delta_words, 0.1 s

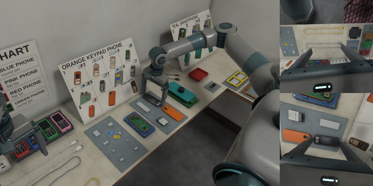R 105 788 839, 0 100 0, -74 0 67, 121. L -313 590 315, 0 100 0, -63 0 -78, 128. Base. Camera 1616, 3 67 74, 100 -4 0

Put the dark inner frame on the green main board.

R down 10 L right 0 B500500500
